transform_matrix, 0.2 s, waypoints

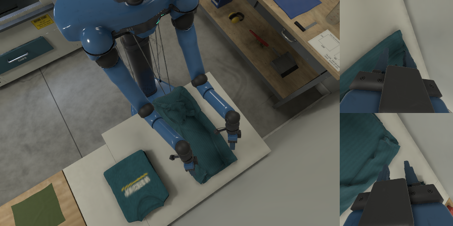R 748 -110 123, 55 3 -83, 74 -48 47, 40. L 748 169 124, 54 -9 -84, 63 -61 47, 40. Base. Camera 685 -229 1243, -26 16 -95, 52 85 0
right matrix: 0.392 0.737 0.551 0.748 0.874 -0.485 0.027 -0.110 0.287 0.471 -0.834 0.123; gripper: 0.040
left matrix: 0.554 0.632 0.542 0.748 0.784 -0.615 -0.085 0.169 0.279 0.472 -0.836 0.124; gripper: 0.040
base: 0.000 0.000 0.000

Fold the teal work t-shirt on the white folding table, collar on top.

right matrix: 0.500 0.694 0.518 0.730 0.803 -0.595 0.022 -0.114 0.324 0.405 -0.855 0.124
left matrix: 0.627 0.585 0.514 0.730 0.710 -0.702 -0.067 0.172 0.321 0.407 -0.855 0.125
